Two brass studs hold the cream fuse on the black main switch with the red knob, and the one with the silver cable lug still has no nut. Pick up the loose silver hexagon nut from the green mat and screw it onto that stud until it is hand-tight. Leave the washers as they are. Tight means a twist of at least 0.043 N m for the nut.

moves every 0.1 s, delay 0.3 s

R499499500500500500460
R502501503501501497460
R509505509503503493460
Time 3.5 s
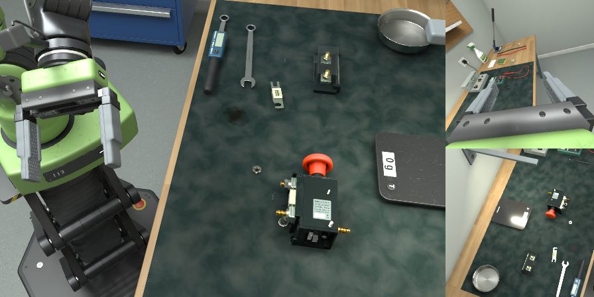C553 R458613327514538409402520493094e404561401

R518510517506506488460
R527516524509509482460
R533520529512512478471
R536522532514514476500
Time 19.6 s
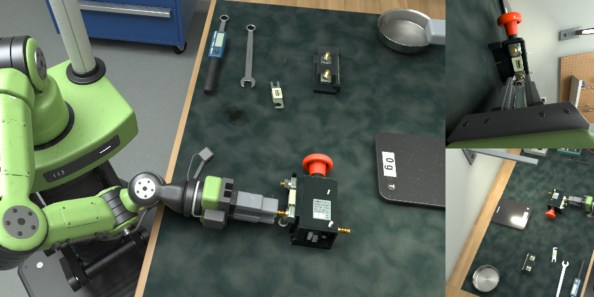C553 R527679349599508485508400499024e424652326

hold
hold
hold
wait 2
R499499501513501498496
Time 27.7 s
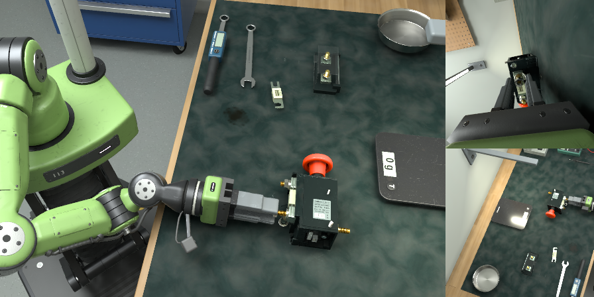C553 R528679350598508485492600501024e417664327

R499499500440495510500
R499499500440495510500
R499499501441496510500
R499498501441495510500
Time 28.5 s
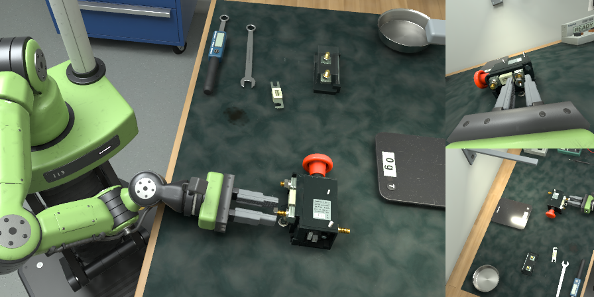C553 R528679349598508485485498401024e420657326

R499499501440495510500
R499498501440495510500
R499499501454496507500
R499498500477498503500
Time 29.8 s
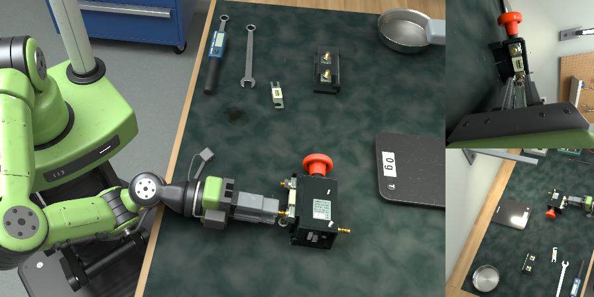C553 R528679349599508485508400499023e424652326

R498499500514501498496
R498499500537503494500
R498499500553505491500
R498499500559505490500
R498499500560505490500
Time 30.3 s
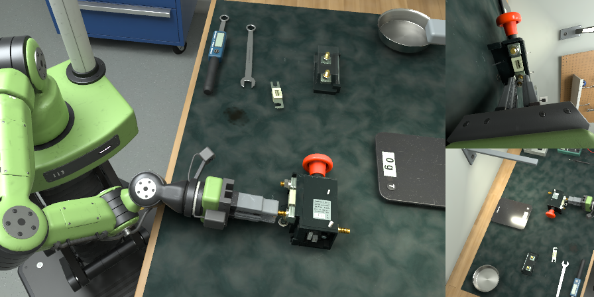C553 R528679349599508485507401491017e424652326

R498499501560505490500
R498499501560505490500
R498499501560505490500
R499499501559505490500e494510501
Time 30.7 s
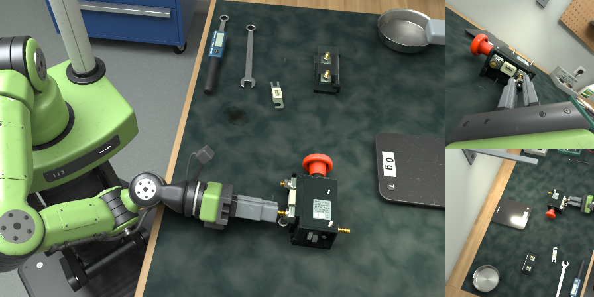C553 R528679349599508485493439421017e422655326

R499499501559505490500
R499499501559505490500
R499499501560505490500
R499499501560505490500
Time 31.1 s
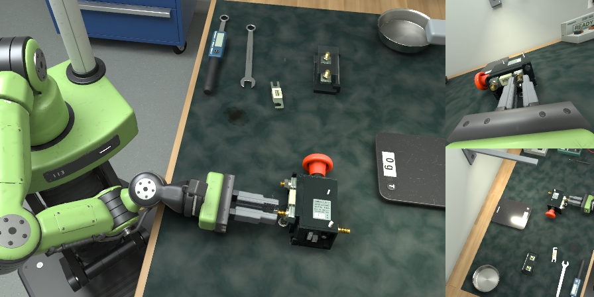C553 R528679349599508485483524404017e420658326

R499499501559505490500
R499499501546504492500
R499499501523502497500
hold
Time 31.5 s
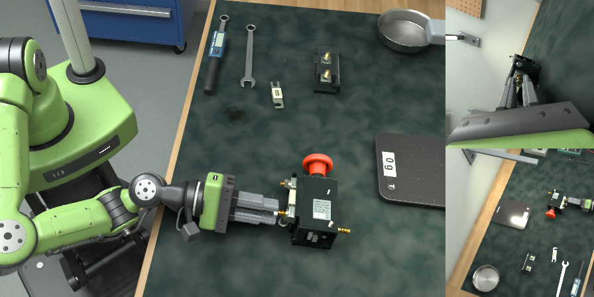C553 R528679349599508485487591460017e418662327

hold
R499499501500500500500
hold
hold
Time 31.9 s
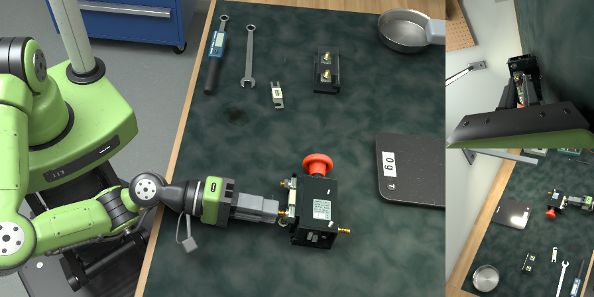C553 R528679349598508484492600501017e417663327

R499499501500500500510
R499499501500500500507
hold
hold
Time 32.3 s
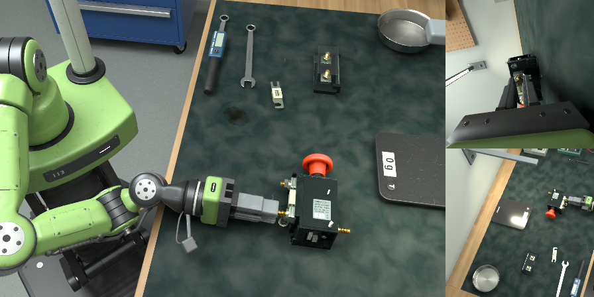C553 R528679349598508484493600501017e417663327

hold
hold
R498498500487499502500
R498498500463497506500
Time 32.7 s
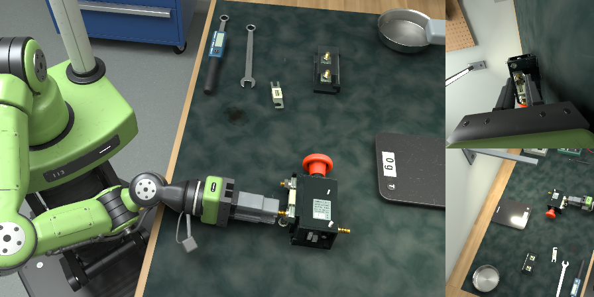C553 R528679349598508484492600501024e417664327

R499499500447496509500
R500499500441495510500e504494499
R499499500440495510500
R499499501440495510500
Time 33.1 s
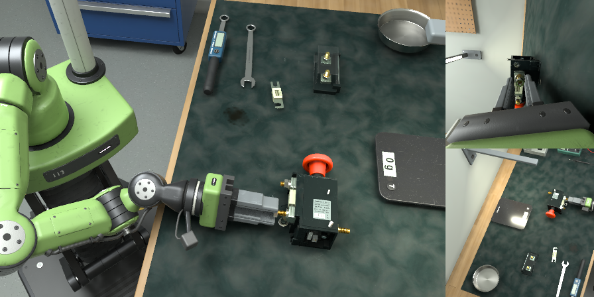C553 R528679349599508485489597477024e417662327

R499499501441496510500
R499498501440496510500
R499498501440495510500
R499498500441495510500
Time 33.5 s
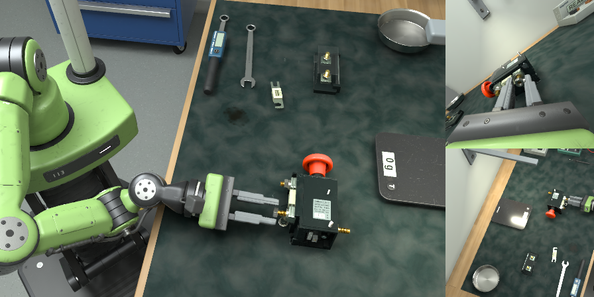C553 R528679349599508485483531406024e419659326

R499499500441495510500
R499499501440495510500
R499499501440495510500
R499499501441496510500e505496501
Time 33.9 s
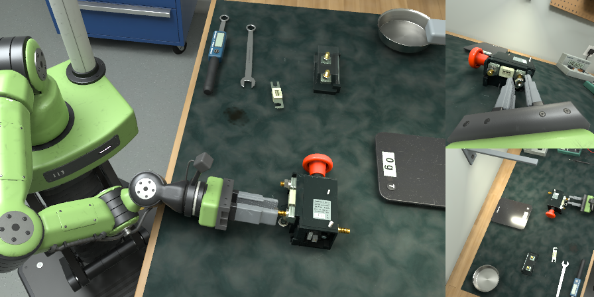C553 R528679349598508485490455411024e422655326

R499498500454497507500
R498499500477498504500
hold
R499498501
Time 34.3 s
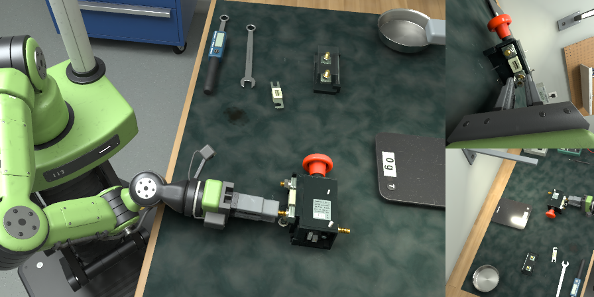C553 R528679349598508484506401487024e424652326

hold
R499498500500500500490
hold
hold
R499499501
